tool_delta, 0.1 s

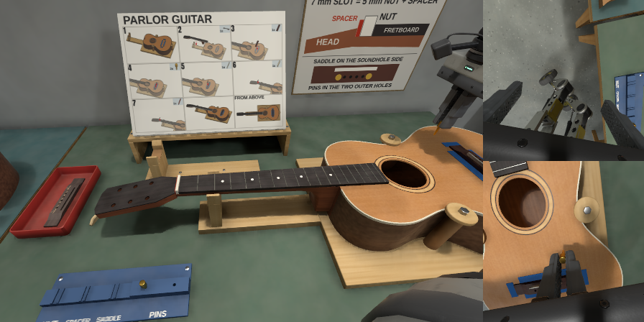R 423 257 424, -6 100 -1, -9 1 100, 8. L -399 247 -50, 1 100 0, 34 -1 94, 110. Base. Head -30 41. Camera 1280, 0 66 75, 100 0 0

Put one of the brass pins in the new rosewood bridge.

R442481496500500500492 B500500500
